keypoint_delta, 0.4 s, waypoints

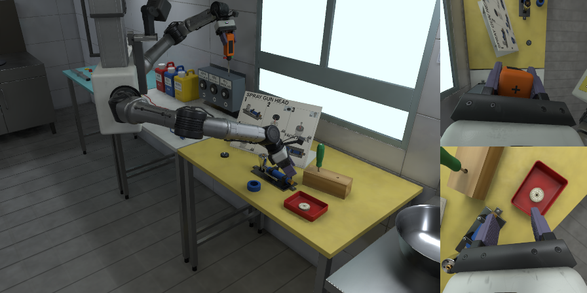R 272 747 1246, 56 82 -9, -9 -5 -100, 60. L 43 370 1872, 28 82 -51, -88 0 -48, 42. Base. Camera 884, 0 46 89, 100 1 0

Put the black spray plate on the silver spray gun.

R434487589481504525508505525 L500499500514501507485501492 B500500500
